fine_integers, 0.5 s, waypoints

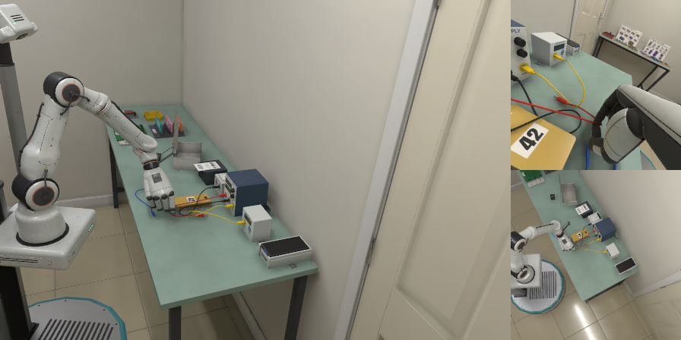R 472 242 26, 19 9 -98, 41 -91 0, 0, tips 24 58 155, 27 74 157, 9 64 89, -14 61 79, -31 59 72. Base. Camera 762 -1201 962, 3 90 -44, 100 1 9
47187,24185,2567,-30066,-6519,-3255,0,2381,5792,15479,2653,7354,15707,941,6377,8896,-1423,6059,7946,-3104,5910,7228,0,0,0

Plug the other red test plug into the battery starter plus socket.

47602,24361,2598,-30060,-6513,-3276,0,2481,5492,15378,2652,7755,15607,941,6277,9596,-1423,5859,8546,-3004,5810,7628,-19,5,6
